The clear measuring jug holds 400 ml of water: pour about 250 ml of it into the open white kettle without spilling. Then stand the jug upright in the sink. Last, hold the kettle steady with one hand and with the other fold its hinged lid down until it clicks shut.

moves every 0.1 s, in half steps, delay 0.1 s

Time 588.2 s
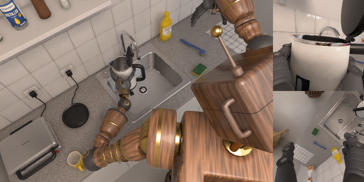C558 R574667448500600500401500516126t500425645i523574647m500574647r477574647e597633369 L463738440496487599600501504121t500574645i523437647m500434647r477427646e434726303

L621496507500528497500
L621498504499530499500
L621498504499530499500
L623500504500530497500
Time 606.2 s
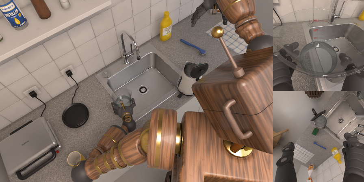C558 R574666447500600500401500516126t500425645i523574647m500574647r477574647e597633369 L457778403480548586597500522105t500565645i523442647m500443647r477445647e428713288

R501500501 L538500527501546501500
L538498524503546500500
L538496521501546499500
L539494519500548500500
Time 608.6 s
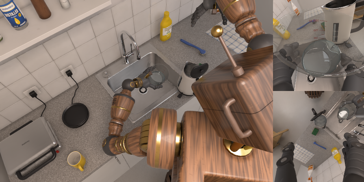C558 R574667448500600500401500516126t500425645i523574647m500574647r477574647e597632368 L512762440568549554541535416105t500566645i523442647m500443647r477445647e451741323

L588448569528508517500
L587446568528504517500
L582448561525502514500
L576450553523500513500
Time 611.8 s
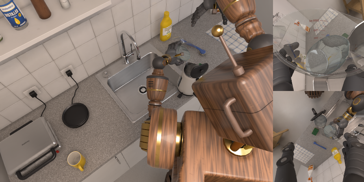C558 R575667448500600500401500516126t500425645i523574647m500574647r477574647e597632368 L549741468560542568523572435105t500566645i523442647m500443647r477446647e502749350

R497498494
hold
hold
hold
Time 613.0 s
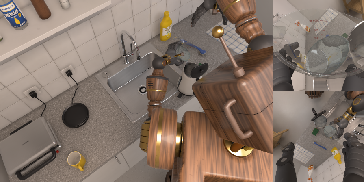C558 R575666448500600500401500516126t500425645i523574647m500574647r477574647e597632368 L549741468560542568523572435105t500566645i523442647m500443647r477446647e501749350

hold
hold
L501494493506500503500
L502492491513500506500
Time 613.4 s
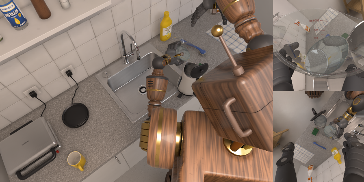C558 R574667448500600500401500516126t500425645i523574647m500574647r477574647e597633369 L549741468560542568523573435105t500566645i523442647m500443647r477446647e501749350

L505492491517500511500
L505490494519500512500
L504492493517500511500
L504490493515500508500
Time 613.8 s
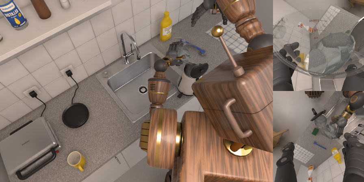C558 R575667448500600500401500516126t500425645i523574647m500574647r477574647e597632368 L550740467557537573517582445105t500566645i523442647m500443647r477446647e504751347

R498498496 L501490493509500505500
L498490493506500503500
L501494496506500503500
R503498500 L504496498506500503500
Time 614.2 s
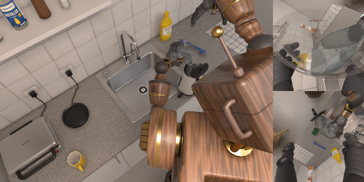C558 R574667448500600500401500516126t500425645i523574647m500574647r477574647e596632368 L549739466555534576514586451105t500566645i523442647m500443647r477446647e505752344

L504494498504500501500
L503494497503500503500
L500492494504500504500t500459500r500521500
L500492494506500503500
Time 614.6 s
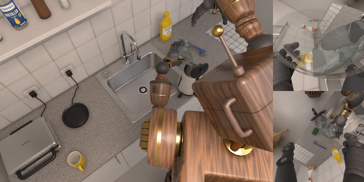C558 R575667448500600500401500516126t500425645i523574647m500574647r477574647e597633368 L550738466555533577512588453105t500566645i523442647m500443647r477446647e506752343

L500492494506500503500
L498492496504500501500
L500492497504500501500
L500492497506500503500
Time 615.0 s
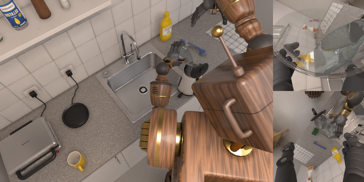C558 R574667448500600500401500516126t500425645i523574647m500574647r477574647e597632368 L550737466554531578511590457105t500566645i523442647m500443647r477446647e506753342

L501492496504500504500
R500496494 L501490493504500504500
R500496494 L501490493506500503500
L498492496504500501500
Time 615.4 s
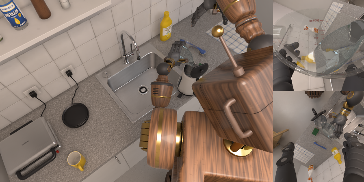C558 R575666448500600500401500516126t500425645i523574647m500574647r477574647e597632368 L551736465554530579508591460105t500566645i523442647m500443647r477446647e507753342

L499494499504500501500
R499500501 L499494499504500504500
hold
hold
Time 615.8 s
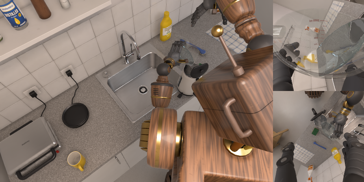C558 R574667448500600500401500516126t500425645i523574647m500574647r477574647e597633369 L550735465553528580506593463105t500566645i523442647m500443647r477446647e507753341

hold
L503496497
hold
hold
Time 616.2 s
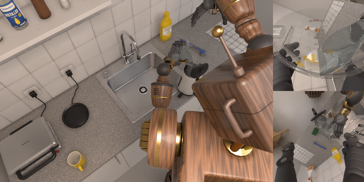C558 R575667448500600500401500516126t500425645i523574647m500574647r477574647e597633369 L551735465553528580506593463105t500566645i523442647m500443647r477446647e507753341

hold
hold
hold
R500496494 L500496494501500499500
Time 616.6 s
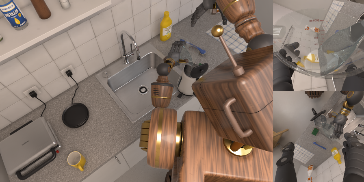C558 R574667448500600500401500515126t500425645i523574647m500574647r477574647e597632368 L550735465553529580506593463105t500566645i523442647m500443647r477446647e507753341

R501498499 L503498497
L503498500
R503500500
hold
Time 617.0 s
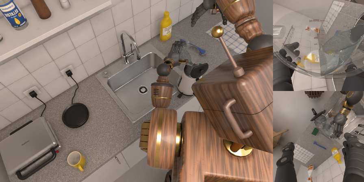C558 R574667448500600500401500516126t500425645i523574647m500574647r477574647e597633368 L551735465553528580507593463105t500566645i523442647m500443647r477446647e508753340

hold
hold
R497498497 L497496497
hold
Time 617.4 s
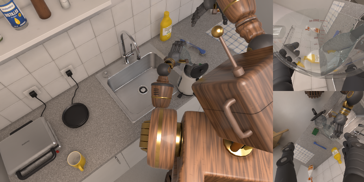C558 R575666448500600500401500516126t500425645i523574647m500574647r477574647e597632368 L551735465553528580507593463105t500566645i523442647m500443647r477446647e508753341

hold
hold
R500498494
L500496494
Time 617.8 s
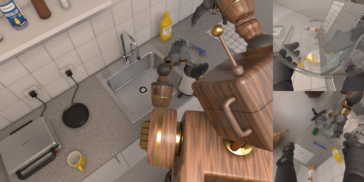C558 R575667448500600500401500516126t500425645i523574647m500574647r477574647e597633369 L551735465553528580507593463105t500566645i523442647m500443647r477446647e508753341

hold
R500500500 L497498500
hold
hold
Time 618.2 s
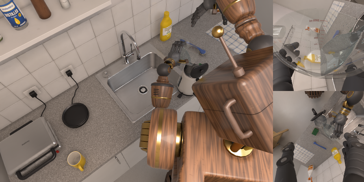C558 R575667448500600500401500516126t500425645i523574647m500574647r477574647e597633369 L551735465553528580507593463105t500566645i523442647m500443647r477446647e507753340

hold
hold
L503496497
hold
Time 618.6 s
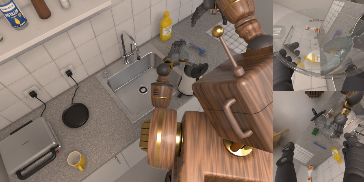C558 R574667448500600500401500516126t500425645i523574647m500574647r477574647e597633369 L550735465553528580507593463105t500566645i523442647m500443647r477446647e507753341

hold
Lt500458500i500516501
hold
hold
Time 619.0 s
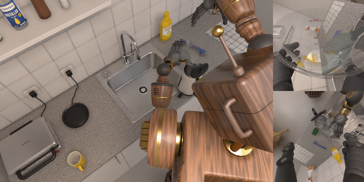C558 R575667448500600500401500516126t500425645i523574647m500574647r477574647e597632368 L551735465553528580507593463105t500566645i523442647m500443647r477446647e507753341

R500498497
hold
R498498496
L500496497
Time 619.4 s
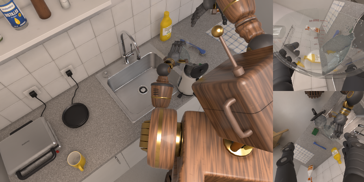C558 R574667448500600500401500516126t500425645i523574647m500574647r477574647e596632368 L550735465553528580507593463105t500566645i523442647m500443647r477446647e507753340

L501498499
hold
hold
hold
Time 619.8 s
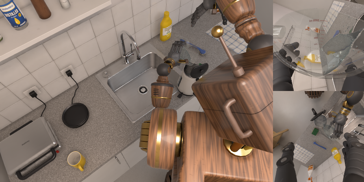C558 R574667448500600500401500516126t500425645i523574647m500574647r477574647e597633368 L551735465553528580507593463105t500566645i523442647m500443647r477446647e508753340

L500496497
hold
L497498497
hold
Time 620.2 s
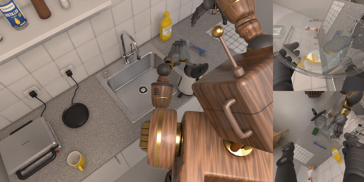C558 R574667448500600500401500516126t500425645i523574647m500574647r477574647e597633368 L551735465553528580507593463105t500566645i523442647m500443647r477446647e508753341

hold
hold
hold
L500496497
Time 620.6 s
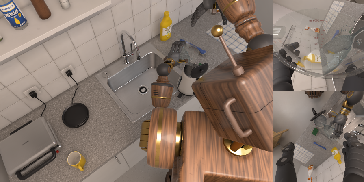C558 R575667448500600500401500516126t500425645i523574647m500574647r477574647e597632368 L551735465553528580507593463105t500566645i523442647m500443647r477446647e507753341

R501496496
L499496499
hold
L500498500
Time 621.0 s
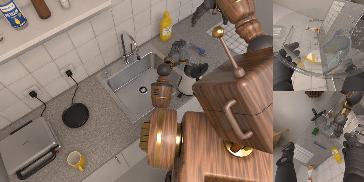C558 R575666448500600500401500516126t500425645i523574647m500574647r477574647e597633369 L551735465553528580507593463105t500566645i523442647m500443647r477446647e507753341

hold
hold
R500498494 L499502499494500497500
L497508500490500493500
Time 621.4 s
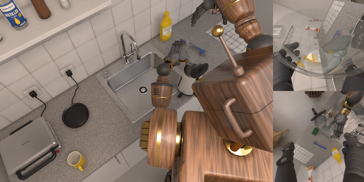C558 R575667448500600500401500516126t500425645i523574647m500574647r477574647e597634369 L551735465553528580507593463105t500566645i523442647m500443647r477446647e507753341

L499512504484500491500
L497516506481500488500
L497512506480500487500
L496510504478500485500
